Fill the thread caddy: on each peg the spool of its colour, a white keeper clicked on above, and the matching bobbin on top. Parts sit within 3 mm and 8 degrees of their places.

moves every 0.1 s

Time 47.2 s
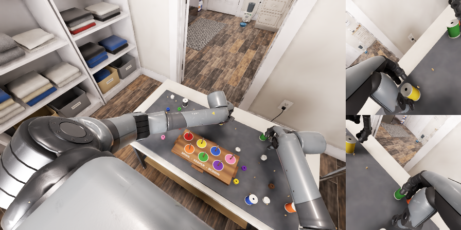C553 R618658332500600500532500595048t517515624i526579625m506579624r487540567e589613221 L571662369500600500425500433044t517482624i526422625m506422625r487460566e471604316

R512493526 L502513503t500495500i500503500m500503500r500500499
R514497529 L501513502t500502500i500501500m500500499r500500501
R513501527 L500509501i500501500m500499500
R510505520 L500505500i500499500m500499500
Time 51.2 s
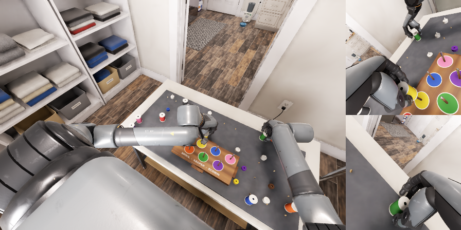C553 R624668346500600500530500595043t517517624i526576625m506577624r487540567e588605239 L539646333500600500417500444024t517475624i525434625m506434624r487458557e430605305

Rt500505500 L498507503
Rt500505500i500495500m500495500 L500506501
Rt500504500i500495500m500495500 L500506499
Rt500504500i500495500m500495500 L500506499
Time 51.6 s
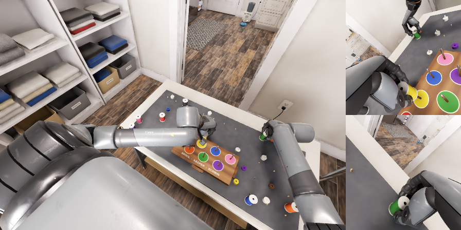C553 R624668346500600500529500596031t517523624i526570625m506570624r487540567e589605239 L539648334500600500417500444024t517475624i525434625m506434624r487458557e429605304

Rt500505500i500495500m500495500 L500504500
Rt500505500i500495500m500495500
Rt500500499i500499500m500495500
Rt500503499i500499500m500499500
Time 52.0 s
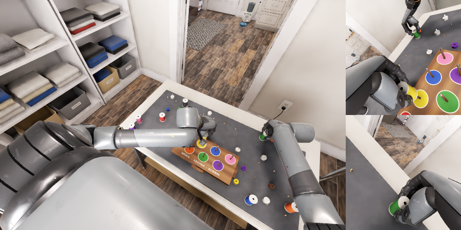C553 R624668346500600500529500596027t517524624i525567625m506566625r487540567e589605239 L539649334500600500417500444024t517475624i525434625m506434624r487458557e429605304

Rt500508498i500497499m500499499r500500499 L500502500
Rt501513498i500495499m500498499r500500497 L500511500
Rm500496498 L500521500
Ri500494499m500495498r500500497 L500525500
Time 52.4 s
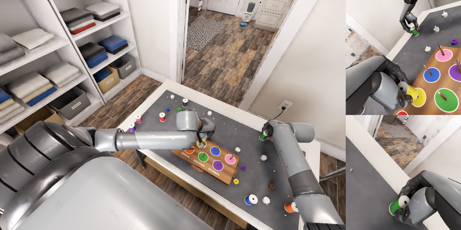C553 R624668346500600500529500596024t517526624i525567625m506567625r487540564e589605239 L539655334500600500417500444024t517474624i525434625m506434624r487458557e430606303

Rm500494498r500500497 L500524500
Rr500500497 L500518500
Rr500500497 L500511500
hold
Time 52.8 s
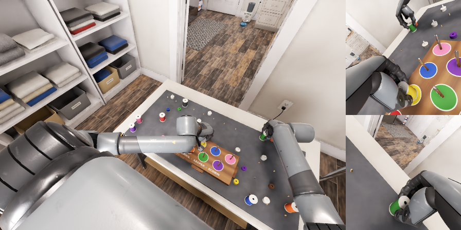C553 R624668346500600500529500596024t517526624i525567625m506566624r487540560e589605239 L539662334500600500417500444024t517474624i525434625m506434624r487458557e431608301

Rm500495498r500501497
hold
hold
R498489499500499500500t502511497r500501498 L500501500500499500500t501495499i500503499m500503499
